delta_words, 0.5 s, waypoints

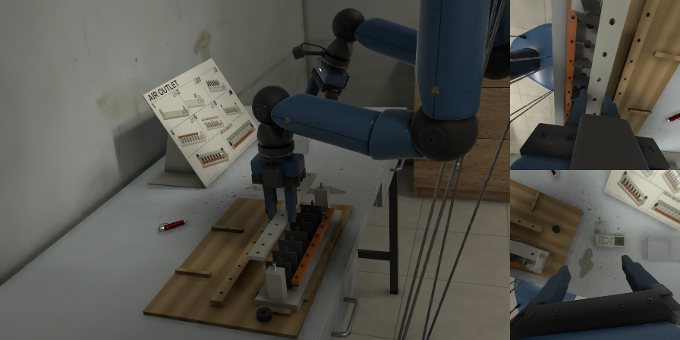R 101 428 1333, -39 91 15, -16 -23 96, 94. L 0 528 1005, 0 100 1, -94 0 35, 30. Base. Camera 645, -4 39 92, 99 10 0

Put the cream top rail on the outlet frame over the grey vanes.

R right 0 L right 26 down 1 near 18 tipaway 0 close 29 B500500500
